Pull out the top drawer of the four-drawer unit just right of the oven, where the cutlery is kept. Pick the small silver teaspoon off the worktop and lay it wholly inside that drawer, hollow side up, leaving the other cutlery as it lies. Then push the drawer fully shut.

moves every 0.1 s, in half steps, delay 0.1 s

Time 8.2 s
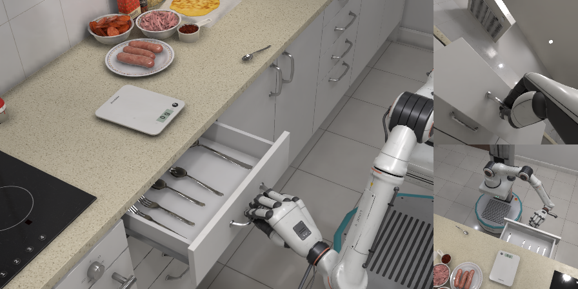C541 R518787506443544569466411529000t520561675i526574679m506573677r483583673l461573655e610708510

R546496469493500494500t505529487
R530496479
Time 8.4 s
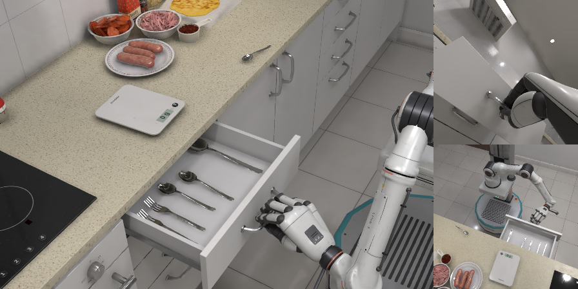C541 R524787502444547569463412531000t519561675i526574679m506573676r482583673l461573655e613706508

R516496488499502498500
hold
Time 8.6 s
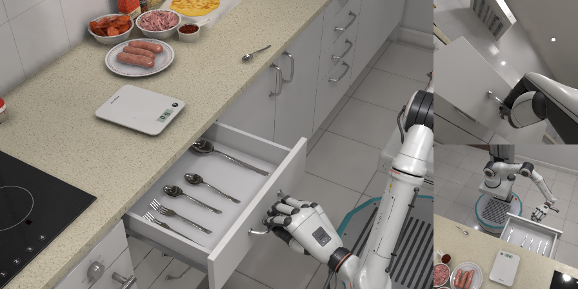C541 R526787500445548568463413531000t519561675i526574679m506573676r482583673l461573655e614706508

hold
Rt504522491i502481493m500496498r500498499
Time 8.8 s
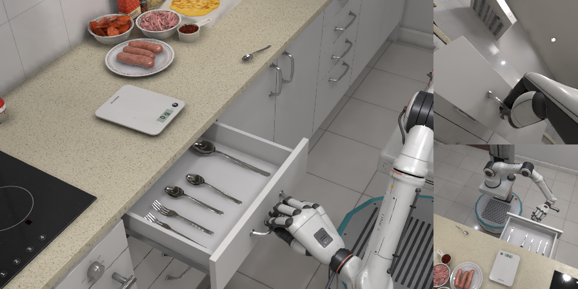C541 R527787500446548569462413532000t519561675i526574679m506573676r482584673l461573655e614706508

Rt501507497i501494498m500499499r500499500
Rt500499500i499500500m500501500r500501500l500501500
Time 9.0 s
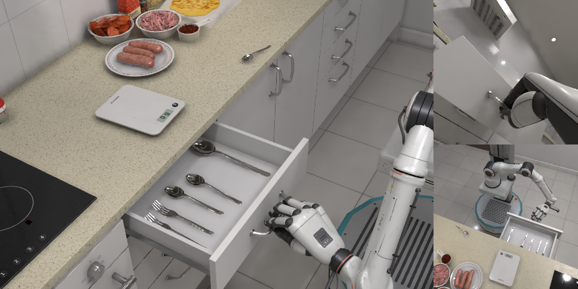C541 R527787500446549569462413532000t520561675i528574679m506573676r482584673l461573655e614706508

Rt499499500i498501500m500502500l500502500
Rt500499500i499502500m500502500r500502500l500503500
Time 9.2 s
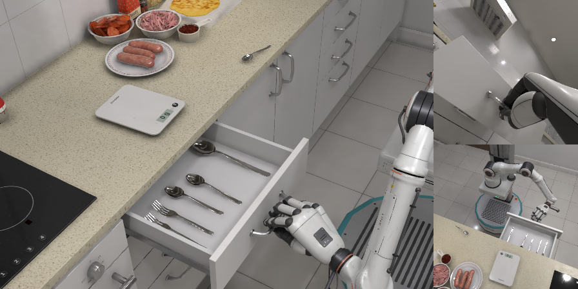C541 R527787500446549568462413532000t519559676i527576679m506573677r482584673l461573655e614706508

Rt500498500i499505501m500503500r500503500l500503500
Rt501495500i499507500m500506500r500506500l500507500
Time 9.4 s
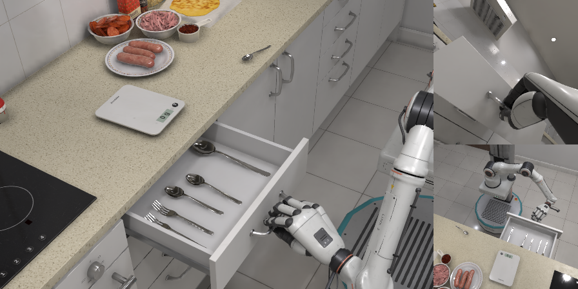C541 R527787500446549568462413532000t519558676i526577679m506575677r482585673l461575655e614706507

Rt502487500i501512500m500514501r500510500l500512500
Rt502485501i502509499m500517501r500512500l500516500
